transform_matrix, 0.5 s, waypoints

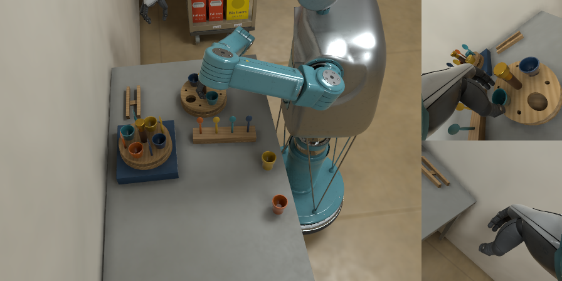R 673 -255 138, -1 0 -100, 95 32 -1, 44, tips 15 17 125, 21 76 126, 5 76 125. L 411 72 99, -1 1 -100, -83 -56 0, 54, tips 15 -13 125, 21 -82 125, 4 -82 125. Base. Camera 273 1056 1170, 9 -58 -81, -99 -12 -2
right matrix: -0.316 0.949 -0.006 0.673 0.949 0.316 -0.001 -0.255 0.001 -0.006 -1.000 0.138; gripper: 0.044; thumb: 0.015 0.017 0.125; index: 0.021 0.076 0.126; middle: 0.005 0.076 0.125
left matrix: 0.555 -0.832 -0.011 0.411 -0.832 -0.555 0.009 0.072 -0.013 0.004 -1.000 0.099; gripper: 0.054; thumb: 0.015 -0.013 0.125; index: 0.021 -0.082 0.125; middle: 0.004 -0.082 0.125
base: 0.000 0.000 0.000

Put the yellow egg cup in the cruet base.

right matrix: -0.310 0.951 -0.002 0.673 0.951 0.310 -0.001 -0.255 -0.001 -0.002 -1.000 0.137; gripper: 0.045; middle: 0.005 0.076 0.126
left matrix: 0.555 -0.832 -0.016 0.410 -0.832 -0.555 0.010 0.072 -0.017 0.008 -1.000 0.119; gripper: 0.064; thumb: 0.015 -0.007 0.125; index: 0.021 -0.086 0.125; middle: 0.004 -0.086 0.125
